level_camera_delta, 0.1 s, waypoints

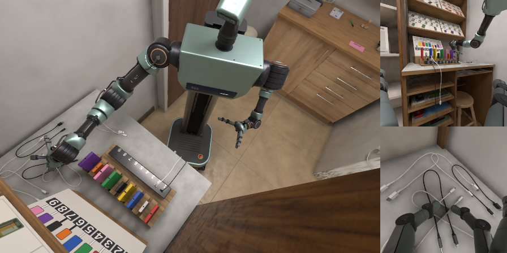R -553 896 218, -67 74 6, -18 -24 95, 61, tips 0 -16 146, 12 103 128, -12 21 147. L 336 956 432, -88 -20 -43, -45 5 89, 126, tips 0 96 132, 12 -103 128, -12 -103 128. Base. Camera 1848, 11 90 43, 99 -12 0

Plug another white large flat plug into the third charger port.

R483515514502505505501t500500500i500500500m500500500 L501500499t500500500i500500500m500500500 B500500500
